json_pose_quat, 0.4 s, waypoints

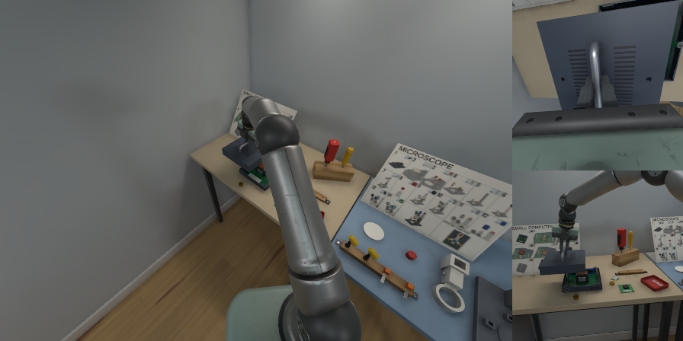R 737 124 186, 21 7 -97, -72 -66 -21, 11. Head -5 46. Camera 13 143 740, 69 -6 -72, -8 -100 0
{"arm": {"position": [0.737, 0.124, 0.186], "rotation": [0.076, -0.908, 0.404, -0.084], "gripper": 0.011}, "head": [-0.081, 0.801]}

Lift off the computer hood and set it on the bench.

{"arm": {"position": [0.780, 0.243, 0.154], "rotation": [0.077, -0.909, 0.399, -0.087], "gripper": 0.000}}
